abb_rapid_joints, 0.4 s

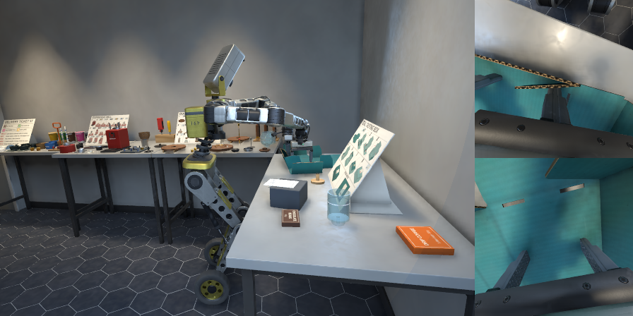R joints 86 17 -103 76 89 -76 -30, 495 -61 15, 0 0 -100, -100 1 0, 87. L joints 94 29 -113 97 100 -56 60, 437 62 25, -2 -25 -97, 4 97 -25, 0. Torso joints 346. Base. Camera 221 -1571 418, -5 97 -23, 100 4 -6
T_ROB_R: MoveAbsJ [85.8,17.2,-102.6,76.4,89.4,-75.8,-29.5], vmax, fine, tool0;
T_ROB_R: g_MoveTo 87.4;
T_ROB_L: MoveAbsJ [94.0,29.5,-113.1,96.8,99.7,-56.0,60.1], vmax, fine, tool0;
T_ROB_L: g_MoveTo 0.0;
Set_torso [345.8];
Set_base [0.0,0.0,0.0];

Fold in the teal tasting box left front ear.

T_ROB_R: MoveAbsJ [84.5,16.7,-103.2,75.1,89.1,-74.9,-30.2], vmax, fine, tool0;
T_ROB_R: g_MoveTo 87.6;
T_ROB_L: MoveAbsJ [93.2,24.7,-111.0,88.8,100.7,-57.9,57.3], vmax, fine, tool0;
Set_torso [344.9];
